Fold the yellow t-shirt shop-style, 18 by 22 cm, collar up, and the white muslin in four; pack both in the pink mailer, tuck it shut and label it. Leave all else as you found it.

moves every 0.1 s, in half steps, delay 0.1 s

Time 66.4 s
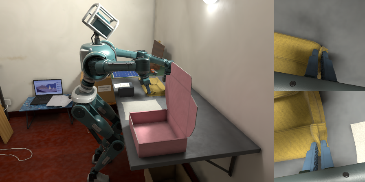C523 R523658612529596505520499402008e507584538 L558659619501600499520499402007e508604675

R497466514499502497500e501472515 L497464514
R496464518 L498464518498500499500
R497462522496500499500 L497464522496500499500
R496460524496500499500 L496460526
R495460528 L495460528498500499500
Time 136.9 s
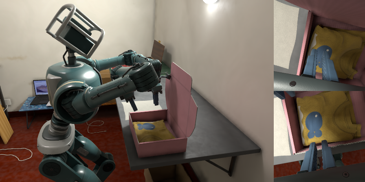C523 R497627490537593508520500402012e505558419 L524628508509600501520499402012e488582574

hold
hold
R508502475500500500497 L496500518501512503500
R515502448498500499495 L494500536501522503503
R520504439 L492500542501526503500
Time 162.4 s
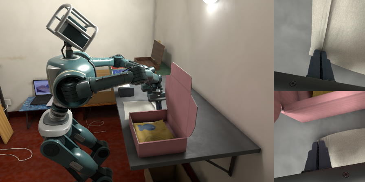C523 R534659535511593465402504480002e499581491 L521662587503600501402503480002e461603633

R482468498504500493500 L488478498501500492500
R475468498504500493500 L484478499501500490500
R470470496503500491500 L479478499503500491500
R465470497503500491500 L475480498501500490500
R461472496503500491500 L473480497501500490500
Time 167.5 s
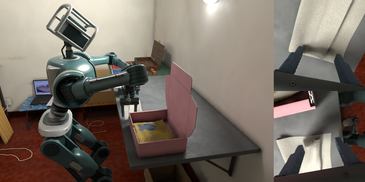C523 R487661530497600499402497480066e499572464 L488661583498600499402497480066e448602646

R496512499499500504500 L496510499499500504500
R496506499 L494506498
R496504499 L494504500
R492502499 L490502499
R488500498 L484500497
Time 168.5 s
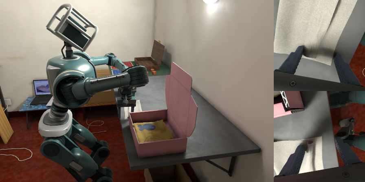C523 R481663529495600499402495480066e500574465 L481663582495600499402495480066e447603647

R480500497 L471500499
R479500499 L472500497
R479500499 L470500496
R480500497 L469500498
R482500498 L472500497499500502500
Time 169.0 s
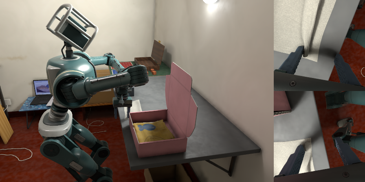C523 R475663528495600499402495480066e500574466 L473663581496600499402495480066e443604649

R484500499e499494508 L475500498
R484500499e499494508 L477500499
R486500497e499494504 L480500497
R488498498 L484498497
R490494499 L488494498
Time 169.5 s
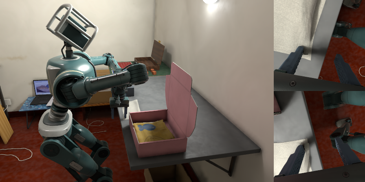C523 R471663528495600499402495480066e499572468 L466663580495600499402495480066e441604650

R492486499 L490488499501500498500
R494480498501500498500 L492480499
R498474499501500496500 L494474498501500498500
R502472501 L499472497
R506470502501500498500 L505472497501500496500
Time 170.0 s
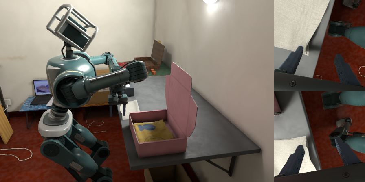C523 R469658527497600499402497479066e498569467 L464658580497600499402496480066e441602651

R513468504 L510470495e509480499
R517466506499500497500 L515466494501500498500e512476496
R523464508501502496500 L521464494501500498500
R525464506501500496500 L523466495499500496500
R518476504 L514478496
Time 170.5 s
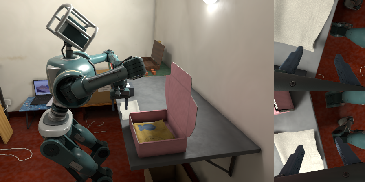C523 R474648529499600500402499480066e496564464 L468649579499600500402499479066e443597650

hold
hold
hold
R497488489500492500496 L511500499500490500496
R497476478500484500492 L519500500500478500492
R498470474500480500500 L522498499502472501500
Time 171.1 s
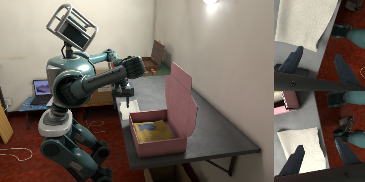C523 R475645528500600500403500477062e495563462 L470647578500600499403500477066e444596649

R498470474500478500495 L522498499500472500497
R498472474500480500500 L521500501500474500500
R498472474500480500496 L519500500500474500496
R500472475500480500500 L519500500500472500500
R500472475499480502495 L519500500500472500497
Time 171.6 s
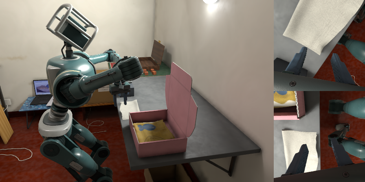C523 R475637521500600501409501459049e492561451 L475647578500600500412500452051e447596647

R501474473499480502500 L517500499500474500500
R501474473498480499496 L515498501500474500497
R503474473498478499500e482492466 L513498500500474500500
R503474473500478500495 L513500500500472500496
R503476472500480500500 L511500499500472500500
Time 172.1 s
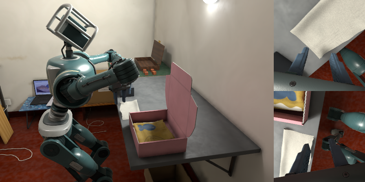C523 R475630514500600500419500441040e488560441 L480647578500600500427500431045e448596646

R503476472500480500495 L508500501500474500497e503496497
R505476472500480500500 L506502502500472500500e499494502
R507476473499480502500 L506502502500470500500
R508478471499478502500 L506504500500468500500
R508478471500478500500 L506506500500466500500
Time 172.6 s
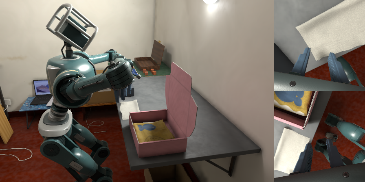C523 R476623506500600500432500426030e483562431 L482647579500600500449500414038e449596646

R506478470500480500500 L506506500500464500500
R506478470498480499500 L504508499500464500500
R508478471500478500500 L504510499500464500500
R508478471500478500500 L504512501500466500500
R508478469500480500500 L504512501500468500500
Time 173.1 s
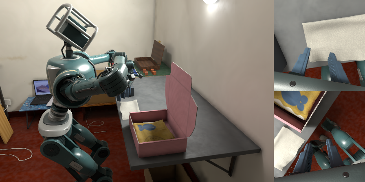C523 R478617497500600500449500414030e477565422 L484649579500600500481500402038e450597645

R508478469500480500500 L504512501500470500500
R508480469500478500500 L502514501500476500500
R508480469498478499500 L500516500500480500500
R510480470497478501500 L502516501500486500500e500502500
R510480470499478502500 L502516501500492500500
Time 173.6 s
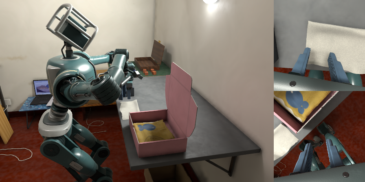C523 R480611489501600500468500405030e472569415 L484653579500600500507500400038e450599645

R511480468500478500500 L501520498500496500500
R511480468500480500500 L499526497
R511482468500480500500e478508482 L500530500
R511482466500478500500e478506484 L499530502
R513482466500478500500 L500524500
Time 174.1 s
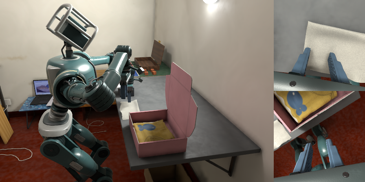C523 R483605480500600500488500401030e467572410 L485659579500600500512500401038e450602645

R513484466500478500500 L500520500
R513484466498478499500 L500514500
R513484468498480499500 L500510500
R508490482500488500500
hold
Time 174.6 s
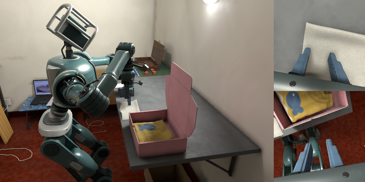C523 R487600471500600500510500400030e462575407 L485664579500600500511500401038e450604644

hold
hold
L500504500
L500504500498500499494
L501504498
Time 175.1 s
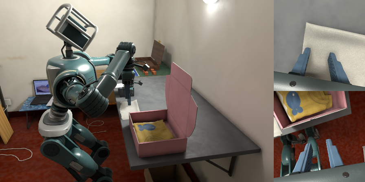C523 R487600470500600500511500401030e462576406 L485664579500600500511500401038e450604644

L501506496500500500493
L499506496
L499504496499500502496
L500504494
L500504494498500499496
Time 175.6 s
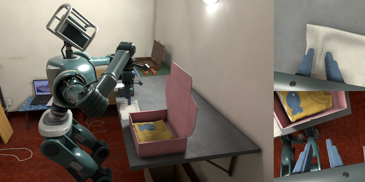C523 R487600470500600500511500401030e462576406 L485664578500600501512501401025e450604644

hold
L497504495498500499495
L498506493
L500506494499500502496
L500504494
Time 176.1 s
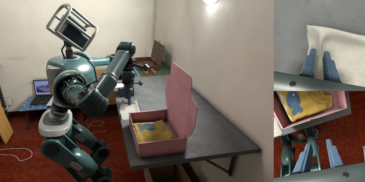C523 R487600470500600500511500401030e462576406 L485664577501600500512500401013e451604643

L500504494500500500496
L500504494
L499504496498500499497
L499504496
L499504496499500502505
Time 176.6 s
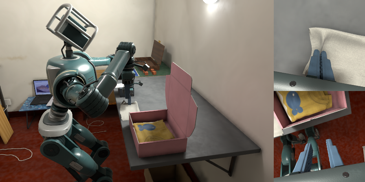C523 R487600470500600500511500401030e462576406 L485664576501600500512500401002e452605642

L499506496
hold
hold
L498504499500502500495
L499504497
hold
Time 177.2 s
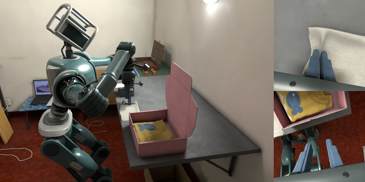C523 R487600470500600500511500401030e462576406 L485664575500600500512500401002e452605642

hold
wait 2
L499494497
L500484494
L501476490
L501472490502500501500
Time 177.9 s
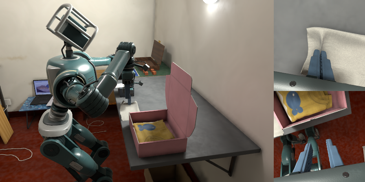C523 R487600470500600500511500401030e462576406 L485663574500600500511500401002e453604642

L501472485
L502472482502498501500
L503470478502500501500e521480482
L503470473502500501500
L502472469502500501500
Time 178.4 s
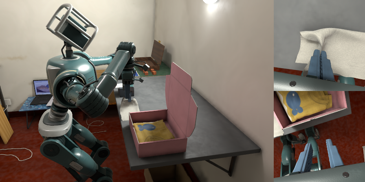C523 R487600470500600500511500401030e462576406 L486655570500600502511502401002e457600638

L503474465502500501500
L504476461502500501500
L504480461502500501500
L502490475
L501498492
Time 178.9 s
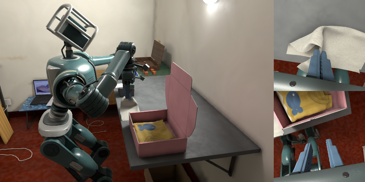C523 R487600470500600500511500401030e462576407 L487648560499600504511504401002e465597629

hold
hold
hold
hold
hold
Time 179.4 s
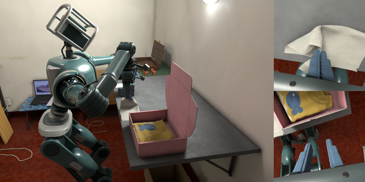C523 R487600470500600500511500401030e462576406 L487647559499600504511504401002e465597628

hold
hold
hold
L498506518498500499500
L496512537496500499500
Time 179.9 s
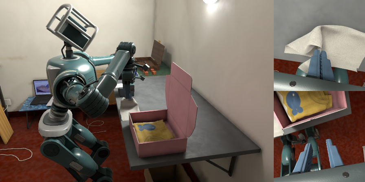C523 R487600470500600500511500401030e462576406 L487648559499600503511504401002e465597628

L497514541496500499500
L498516537496500499500
L497518535
L497520535
L497522533498500499500
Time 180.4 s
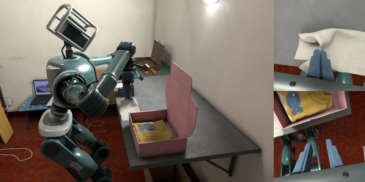C523 R487600470500600500511500401030e462576406 L486652570500600500511500401002e457599638

L500526532
L499528529
L499530527
L499528523
L499524515e492500506
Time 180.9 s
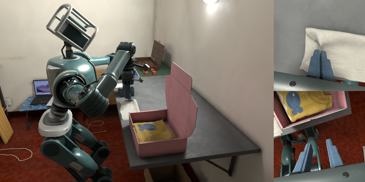C523 R487600470500600500511500401030e462576406 L486660578500600500511499401002e450603644

L499520508e494500504
L501516504500500500510
L499514502500500500508
L500512500500500500514
hold
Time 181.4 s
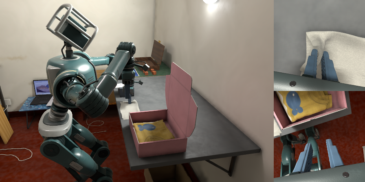C523 R487600470500600500511500401030e462576406 L486664580500600500512500401010e449604645

hold
hold
L500500500500500500510
hold
hold
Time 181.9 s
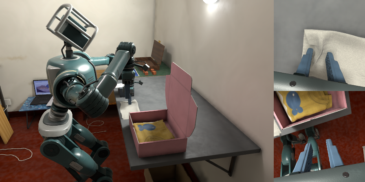C523 R487600470500600500511500401030e462576406 L485664580500600500512500401029e449604645

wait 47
L500500500500500500506
hold
hold
hold
hold
L501496498
L501490496500500500505
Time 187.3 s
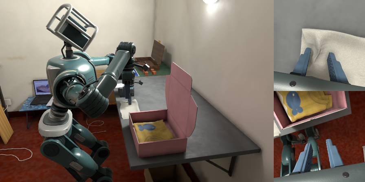C523 R487600470500600500511500401030e462576406 L486664580500600500512500401035e449604645

L502486494
L500486494500500500512
L501486492
L501486490500500500511
L501486490
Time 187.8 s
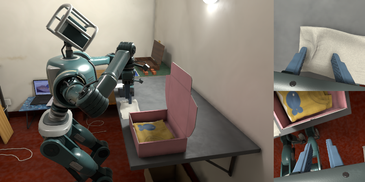C523 R487600470500600500511500401030e462576406 L486660578500600500511500401056e450603644

L501486490
L501490492
hold
L500500500
hold
L501500498
L501500490
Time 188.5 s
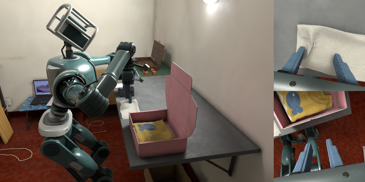C523 R487600470500600500511500401030e462576406 L486658576500600500511500401060e452602643

L501500479500500500503
L501502471
L504502463500500500504
L503504459
L503506459
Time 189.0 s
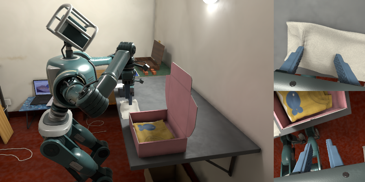C523 R487600470500600500511500401030e462576406 L487658570500600500512500401064e456602639

L502510463
L501514465
L501518473
L500518481
L501516492
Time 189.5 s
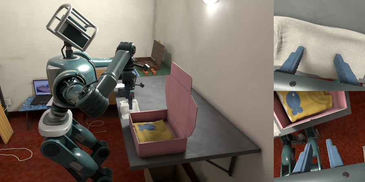C523 R487600470500600500511500401030e462576406 L487661560500600500512500401064e463605631

L501514498
L500512500
L500508500
L500506500
hold
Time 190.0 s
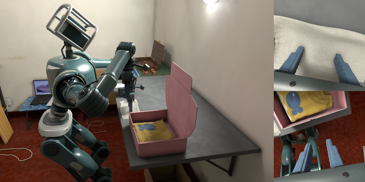C523 R487600470500600500511500401030e462576406 L487664559500600500512500401065e463607630

hold
L500506500499500502495
Le499498502
hold
hold
hold
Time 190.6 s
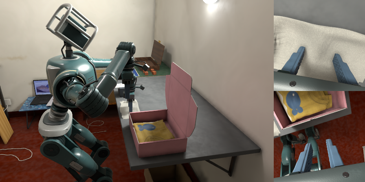C523 R487600470500600500511500401030e462575406 L487664559500600500512500401060e463606629

L500506500500500500495
hold
hold
hold
L497506501498500499495
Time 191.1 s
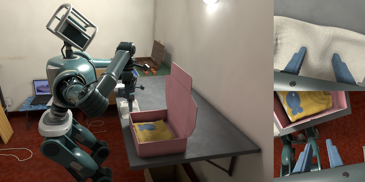C523 R487600470500600500511500401030e462576406 L487664559500600500512500401055e463606629

hold
hold
hold
L500506500499500502494
hold
hold
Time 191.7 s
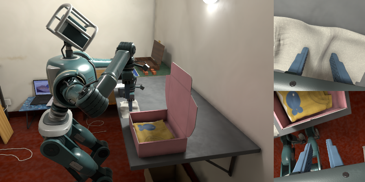C523 R487600470500600500511500401030e462575406 L487664559500600500512500401044e463606630

L498506499
L498506499500500500495
hold
hold
hold
L500506500500500500495
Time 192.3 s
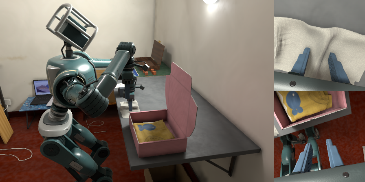C523 R487600470500600500511500401030e462575406 L487664559500600500512500401039e463606629

hold
hold
hold
L497506501500500500495
hold
hold
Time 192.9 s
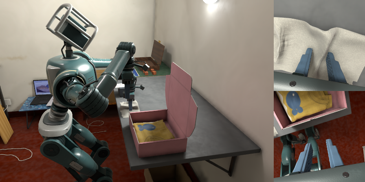C523 R487600470500600500511500401030e462575406 L487664559500600500512500401030e463606629

hold
L500506500499500502494
hold
hold
hold
L497506501500500500495
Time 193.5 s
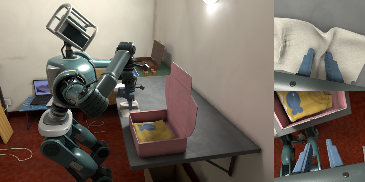C523 R487600470500600500511500401030e462575406 L487664559500600500512500401024e463606629

hold
hold
L500506500
L500506500500500500495
hold
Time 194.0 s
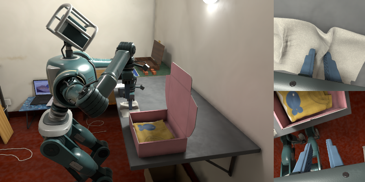C523 R487600470500600500511500401030e462575406 L487664559500600500512500401015e463606629

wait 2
L497506501499500502495
hold
L499506502
hold
L499506502500500500495
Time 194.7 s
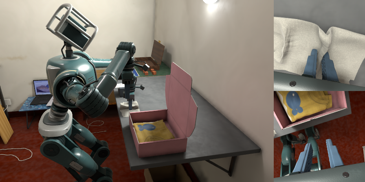C523 R487600470500600500511500401030e462575406 L487664559500600500512500401011e463606630

hold
hold
hold
L499506502500500500495
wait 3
L499506502502500501500
hold
hold
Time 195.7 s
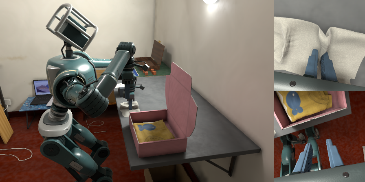C523 R487600470500600500511500401030e462575406 L487664559500600500512499401008e463606630

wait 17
L499498502
L499490502
L500482500
L500476500
L500476500
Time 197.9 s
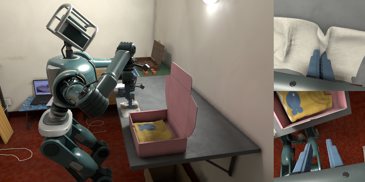C523 R487600470500600500511500401030e462576406 L487662559500600500512500401003e463605630

L500476500
L500474500
L500472500
L500472500
L502470501
